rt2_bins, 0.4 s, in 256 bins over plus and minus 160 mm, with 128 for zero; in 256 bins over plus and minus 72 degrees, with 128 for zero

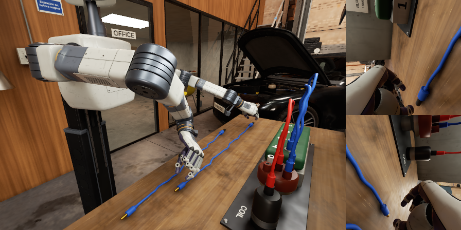R 446 -132 855, -28 -64 -71, 91 -40 0, 16, tips 15 25 125, 15 69 125, 7 43 74, -10 40 66, -21 39 60. L 704 532 859, 26 66 -71, -93 37 0, 20, tips 15 -22 125, 15 -71 125, 6 -43 74, -10 -40 66, -21 -39 59. Base. Camera 582 -568 1202, -34 89 -30, 94 35 -3

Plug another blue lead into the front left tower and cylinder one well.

0 127 127 102 128 128 128 210 128 128 128 128 128 128 128 128 128 128 128 128 128 128 128 128 127 101 128 128 128 203 128 128 128 128 128 128 128 128 128 128 128 128 128 128 128 128 128 128
